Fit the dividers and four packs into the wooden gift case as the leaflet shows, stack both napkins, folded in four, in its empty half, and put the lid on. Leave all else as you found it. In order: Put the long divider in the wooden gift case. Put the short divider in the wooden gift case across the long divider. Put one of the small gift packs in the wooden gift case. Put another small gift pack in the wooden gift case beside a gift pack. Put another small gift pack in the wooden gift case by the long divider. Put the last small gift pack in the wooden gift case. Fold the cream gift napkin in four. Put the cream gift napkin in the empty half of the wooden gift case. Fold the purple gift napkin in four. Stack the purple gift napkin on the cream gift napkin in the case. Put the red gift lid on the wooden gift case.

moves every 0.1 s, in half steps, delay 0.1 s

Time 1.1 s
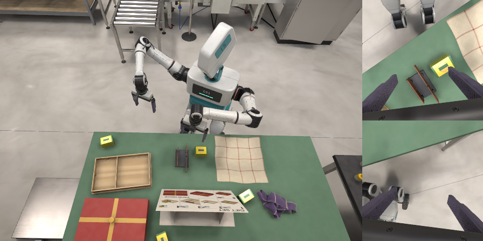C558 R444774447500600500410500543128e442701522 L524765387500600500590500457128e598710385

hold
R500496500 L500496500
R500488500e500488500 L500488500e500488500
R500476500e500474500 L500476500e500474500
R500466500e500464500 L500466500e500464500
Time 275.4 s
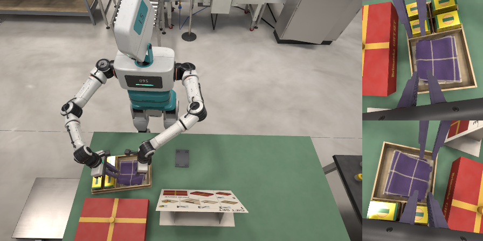C558 R415771329535593493511489401022e355717398 L442772332467593486489511599021e524691383

R500482508 L498482510
hold
L500500500
hold
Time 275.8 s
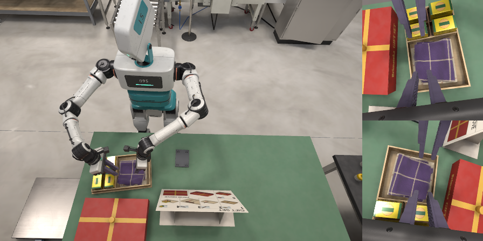C558 R415767331535593494511489401022e354715399 L442768334467594487489510599021e525687384

L504500500500498500503
L524500504502490498500
L548500509502478496509
L580498514502464496500
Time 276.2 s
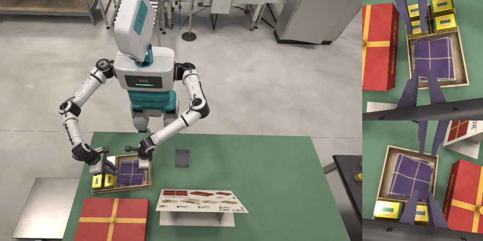C558 R415767331535593494511489401022e354715399 L446768335469594486483509598021e526686384

L606498518504454494515
L620498520504448494500
L626500523506444494506e569460541
L628500525508442494500
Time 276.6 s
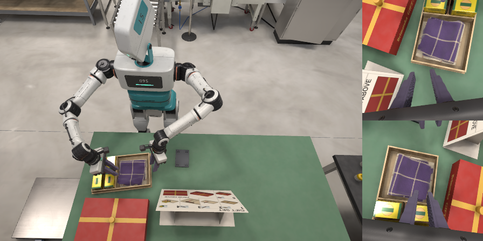C558 R415767331535593494511489401022e354715399 L469768339479595478450509586044e541679390

L627500527508442494506e575494544
L629500527508444494500e579508548
L627500529508444496507e577518552
L625498531508442496500e573522556
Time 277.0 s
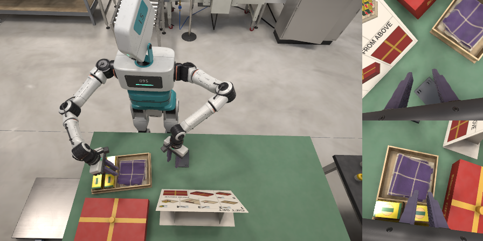C558 R415767331535593494511489401022e354715399 L497768344492597477418507557056e557676400

L625498533508442496505e573534560
L625498537508442498500e565530563
L625500541510442498500e559528567
L621498547510442500500e555538571
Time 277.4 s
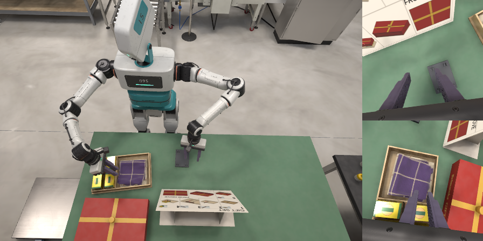C558 R415767331535593494511489401022e354715399 L525767352502598481402505517061e574682414

L619500550510442500500
L617498556508442500500
L615498560508442502500
L611498566508442502500
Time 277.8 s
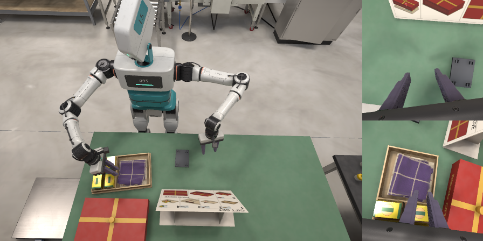C558 R415767331535593494511489401022e354715399 L550767364506599489404503473061e585690432

L607498572508442502500
L600498578506442504500
L596498584506444504500
L590498590506444504500e498562588
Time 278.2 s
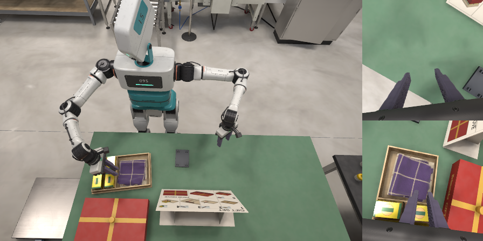C558 R415767331535593494511489401022e354715399 L573766380506600496425501434061e591701452

L584498594504446506500
L574498592504450506500
L566500589504456504500e485518572
L551500569504466502500e489494558
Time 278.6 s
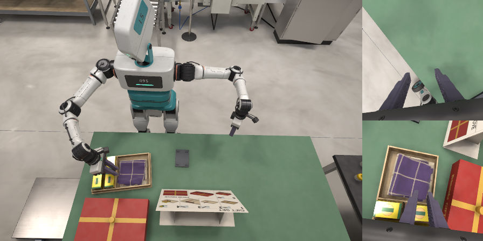C558 R415767331535593494511489401022e354715399 L590766400501600499456500410061e589714472

L533498545504478500500e493490536
L516498520502488500500e498492514
Le500494502
hold
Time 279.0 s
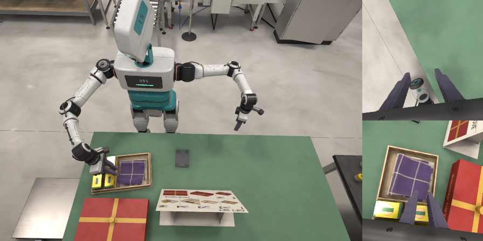C558 R415767331535593494511489401022e354716399 L596766408500600500470500405061e587713481

L502500500
hold
B500500496
B500500488
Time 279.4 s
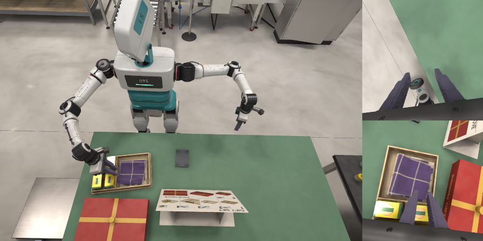C558 R415767331535593494511489401022e354715399 L596766408500600501470501405061e587713481

B500500480
R498500500 B500500472
R498500502 L498500498 B500500465
R498500502 B500500458
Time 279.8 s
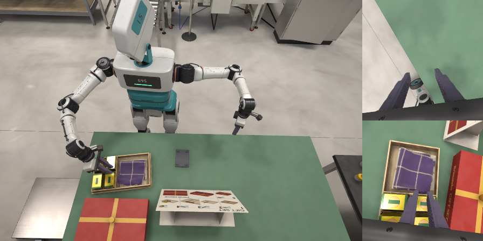C558 R405767334535593491504489401022e350715405 L591766398500600501463501407061e587713473

R498500500 B500500451
B500500444
L498498500500502500500 B500500439
B500500434
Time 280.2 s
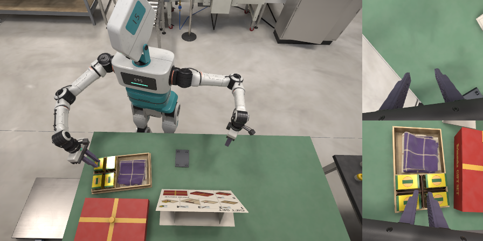C558 R383767343533593486488489401022e340715421 L577766377500600501449501414061e585713453

B500500430
R498500502 L500500498 B500500426
B500500423
B500500421
